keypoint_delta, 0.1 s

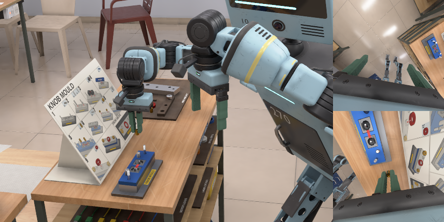R -140 804 1617, 0 100 0, -96 0 27, 11. L 68 556 1174, 0 100 0, -43 0 90, 110. Base. Camera 920, -2 42 91, 100 5 0

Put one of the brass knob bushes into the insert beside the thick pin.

R498499445490500501510500495 L500499500500500500500500500 B500500500
